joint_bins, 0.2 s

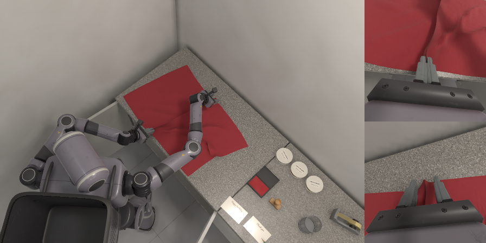R joints 71 50 -69 54 40 -63 -119, 627 -585 916, 45 -51 -73, -76 -65 -1, 40. L joints 86 -14 -101 87 -138 57 72, 395 -234 926, 49 -54 -68, -74 -68 0, 3. Torso joints 363. Camera -214 -472 2509, 39 4 -92, 6 -100 -1

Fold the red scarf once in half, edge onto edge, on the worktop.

122 128 129 127 128 136 132 100 128 128 128 128 128 128 128 0 128
